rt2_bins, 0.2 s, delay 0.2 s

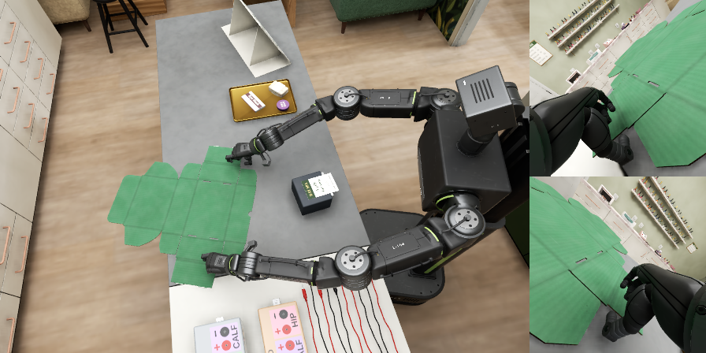R 762 -73 15, 24 3 -97, 97 9 24, 28, tips 13 11 90, 13 68 91, 5 37 62, -9 33 55, -18 32 50. L 766 329 14, 24 -3 -97, -96 11 -25, 28, tips 13 -11 90, 13 -68 91, 5 -37 62, -8 -34 56, -18 -33 50. Base. Camera 506 622 1156, 11 -49 -86, -99 -14 -4

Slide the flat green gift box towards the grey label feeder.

0 128 130 128 128 128 128 165 128 128 128 128 128 128 128 128 128 128 128 128 128 128 128 128 126 128 129 128 128 165 128 128 128 128 128 128 128 128 128 128 128 128 128 128 128 128 128 128
